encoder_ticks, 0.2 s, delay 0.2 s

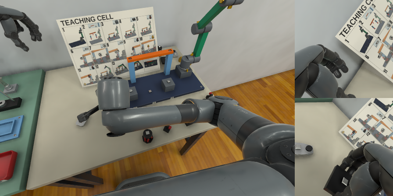R joints 43 26 -65 129 18 -98 68, 420 77 77, 0 1 -100, 94 34 0, 47, tips 16 14 124, 26 78 125, 6 78 125, -13 42 57. L joints 44 56 -10 102 62 -92 14, 633 304 254, 0 0 -100, -96 29 0, 45, tips 17 -16 123, 26 -78 124, 6 -77 125, -13 -40 66. Torso joints 538. Base. Head -11 54. Camera 122 -14 523, 57 -12 -81, -20 -98 0
2543,2339,1308,3512,2252,930,2826,47,16,14,124,26,78,125,6,78,125,-13,42,57,2551,2681,1936,3207,2753,1005,2210,45,17,-16,123,26,-78,124,6,-77,125,-13,-40,66,538,0,0,2048,1918,2666

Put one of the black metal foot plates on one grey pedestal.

2524,2450,1452,3528,2324,912,2806,33,20,54,111,24,58,120,6,57,117,-13,41,57,2551,2682,1936,3207,2753,1005,2210,45,17,-16,123,26,-77,124,6,-77,124,-13,-40,67,537,0,0,2048,1918,2666
